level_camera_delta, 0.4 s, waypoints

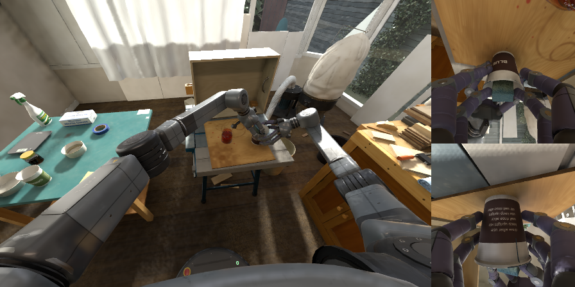R 267 603 633, -81 58 10, -12 0 -99, 67, tips 22 -44 176, 22 42 176, -22 45 176, -22 -48 176. L 222 545 617, 49 85 21, -39 0 92, 60, tips 22 40 176, 22 -40 176, -22 -30 177, -22 30 177. Camera 662, 0 73 68, 100 0 0

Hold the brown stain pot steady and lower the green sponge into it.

R500500500500500500485t500503500i500492499m500492499r500511499 L500500500500500500502t500502500i500498500m500486499r500514499
